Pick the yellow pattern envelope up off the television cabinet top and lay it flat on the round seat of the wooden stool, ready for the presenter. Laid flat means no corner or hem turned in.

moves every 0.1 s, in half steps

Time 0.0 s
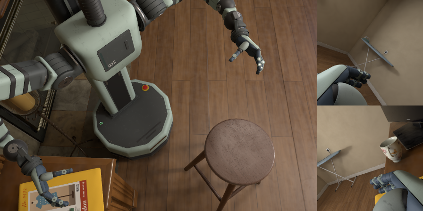C564 R410702279598521494489522403081t513490603i518589604m503590605r489590602e367631326 L557693379459503409409494541081t513510603i518411604m503411605r489410602e523700496

R499500502 L499498502
R495504496498502506500
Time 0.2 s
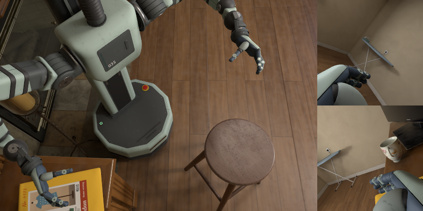C564 R410702279598521494489522403081t513490603i518589604m503590605r489590602e367631326 L557693379459503409409493541081t513510603i518411604m503411605r489410602e523700496

R489514491497502513500
R484522485497504523500
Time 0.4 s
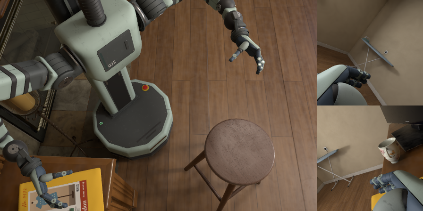C564 R409703278597525493488521403081t513490603i518589604m503590605r489590602e368631326 L557693379459503409409493541081t513510603i518411604m503411605r489410602e523699496

R481528479495506529500
R480530477494506533500
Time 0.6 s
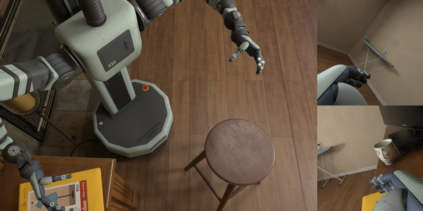C564 R407706276593535491484518403081t513490603i518589604m503590605r489590602e371630325 L557693379459503409409493541081t513510603i518411604m503411605r489410602e523699496

R480532477493508535500
R477536477494508536500
